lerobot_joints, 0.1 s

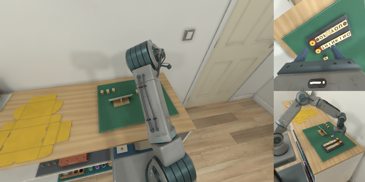R joints -13 46 -40 86 33 60 76, 626 -125 131, 1 0 -100, -93 37 -1, 81. Torso joints 507. Base. Camera 2 134 719, 68 -14 -72, -20 -98 0
{"j1.pos": -13.1, "j2.pos": 45.9, "j3.pos": -40.4, "j4.pos": 86.0, "j5.pos": 32.7, "j6.pos": 59.8, "j7.pos": 76.2, "grip.pos": 74, "t1.pos": 506.8, "forward.pos": 0.0, "left.pos": 0.0, "turn_left.pos": 0.0}

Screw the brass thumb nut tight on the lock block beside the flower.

{"j1.pos": -16.8, "j2.pos": 38.6, "j3.pos": -43.1, "j4.pos": 92.2, "j5.pos": 29.2, "j6.pos": 61.1, "j7.pos": 76.9, "grip.pos": 81, "t1.pos": 506.6, "forward.pos": 0.0, "left.pos": 0.0, "turn_left.pos": 0.0}
